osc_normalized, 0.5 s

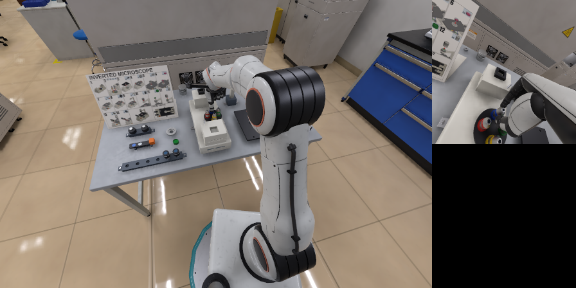R 722 247 842, 0 1 -100, 100 8 0, 10, tips 21 43 176, 22 87 178, 10 63 99, -14 59 87, -31 57 79. Base. Camera 15 164 1434, 59 5 -80, 9 -100 0

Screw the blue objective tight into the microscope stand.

[0.000, 0.000, 0.000, 0.000, 0.000, 0.000, 1.00, -0.113, 0.058, 0.003, 0.108, -0.053, 0.002, 0.000, 0.000, 0.000, 0.000, 0.000, 0.000, 0.000, 0.000, 0.000, 0.000, 0.000, 0.000]
